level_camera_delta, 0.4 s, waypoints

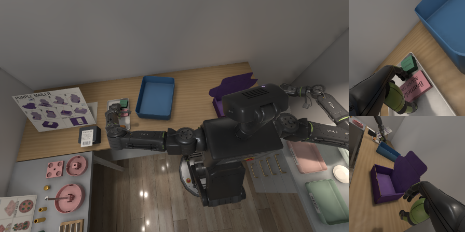R 610 941 553, -23 96 14, -83 -27 48, 30, tips 15 25 125, 23 69 125, 6 69 125, -10 40 66, -21 39 59. L -446 1102 533, -14 99 -2, 17 1 -99, 67, tips 15 -6 124, 24 -88 125, 6 -88 125, -10 -40 66, -21 -39 60. Base. Camera 1130, -3 91 41, 100 3 0

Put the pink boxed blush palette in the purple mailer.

R499500500500500500501t500500500i500500500m501499500r500500500l499500499 L488506494498500500501t500500500i500499500m500501500r500500500l500500500 B500500500
